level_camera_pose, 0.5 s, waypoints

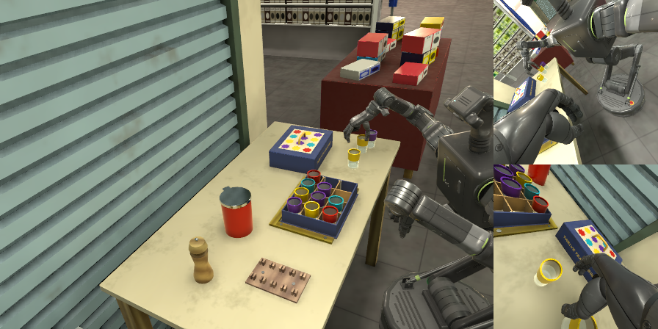R 459 850 1548, -1 100 0, -100 -1 4, 67, tips 15 6 125, 24 88 125, 6 88 125, -10 40 66, -22 39 60. L 408 778 829, 0 100 0, -46 0 -89, 10, tips 14 -35 124, 24 -59 125, 6 -59 125, -10 -40 66, -22 -39 60. Base. Camera 970, -4 52 85, 100 8 0
R615712637499600500400499504067t500500500i500500500m500500500r500500500l500500500 L602694457500600500454500411010t500500500i500500500m500500500r500500500l500500500 B500500500

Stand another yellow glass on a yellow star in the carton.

R628715657500600500401500511068i500499500r500500499 L602694457501600501454501411010m501500500
